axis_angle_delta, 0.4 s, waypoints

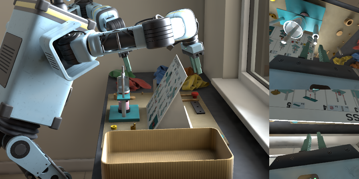R 555 -358 264, 26 -7 -96, 25 97 0, 21. L 434 3 223, 22 -13 -97, 49 87 0, 31. Base. Camera -489 -1592 654, 49 82 -28, 85 -52 -3

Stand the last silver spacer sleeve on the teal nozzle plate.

right position: 0.0 0.0 0.0
left position: 8.3 1.9 -1.5; rotation: 0.02 0.05 1.00 5.1
base: 0.0 0.0 0.0
